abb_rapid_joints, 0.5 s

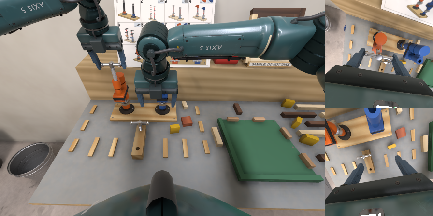R joints 105 13 -96 97 -88 85 85, 447 15 201, 21 -1 -98, -2 -100 0, 91. L joints 108 34 -93 81 -85 91 48, 560 178 278, 21 0 -98, 2 -100 1, 77. Torso joints 369. Base. Head 0 44. Camera 111 0 501, 72 0 -69, 0 -100 0
T_ROB_R: MoveAbsJ [105.3,12.7,-96.2,96.9,-87.6,84.7,84.9], vmax, fine, tool0;
T_ROB_R: g_MoveTo 90.5;
T_ROB_L: MoveAbsJ [108.5,33.9,-93.2,81.0,-84.5,91.2,48.3], vmax, fine, tool0;
T_ROB_L: g_MoveTo 76.8;
Set_torso [368.9];
Set_base [0.0,0.0,0.0];
Set_head [-0.1,43.9];

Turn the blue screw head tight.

T_ROB_R: MoveAbsJ [105.3,12.7,-96.2,96.8,-87.6,84.7,84.8], vmax, fine, tool0;
T_ROB_L: MoveAbsJ [107.4,34.3,-93.5,82.0,-85.2,90.1,48.9], vmax, fine, tool0;
T_ROB_L: g_MoveTo 66.9;
